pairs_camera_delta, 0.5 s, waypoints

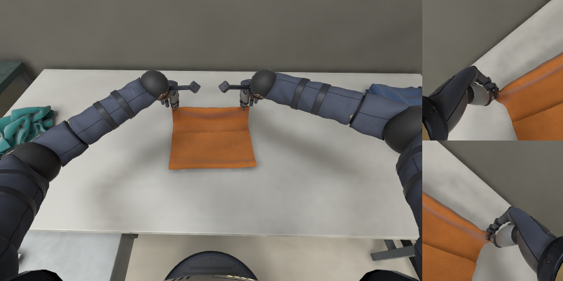R 121 -134 736, 0 52 85, -2 -85 52, 1, tips 16 36 125, 21 52 126, 8 52 126, -13 47 121, -28 49 109. L -133 -130 733, 0 52 85, 2 85 -52, 0, tips 15 -39 125, 22 -53 126, 6 -50 126, -13 -47 121, -27 -49 109. Base. Head 0 54. Camera 1408, 0 -59 -81

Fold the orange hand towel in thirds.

R: position x=+3 y=+41 z=-43 rotation rx=+8.9 ry=-0.3 rz=-0.1 grip=-1 thumb thumb_x=+5 thumb_y=+42 thumb_z=-23 index index_x=-3 index_y=-25 index_z=-13 middle middle_x=-4 middle_y=-12 middle_z=-6 ring ring_x=+0 ring_y=+0 ring_z=+0 little little_x=+0 little_y=+0 little_z=+0 | L: position x=+3 y=+42 z=-44 rotation rx=+8.9 ry=-0.6 rz=+0.0 thumb thumb_x=+5 thumb_y=-40 thumb_z=-22 index index_x=-3 index_y=+24 index_z=-11 middle middle_x=-1 middle_y=+12 middle_z=-7 ring ring_x=+0 ring_y=+0 ring_z=+0 little little_x=+0 little_y=+0 little_z=+0 | head pan=+0.0 tilt=-0.1
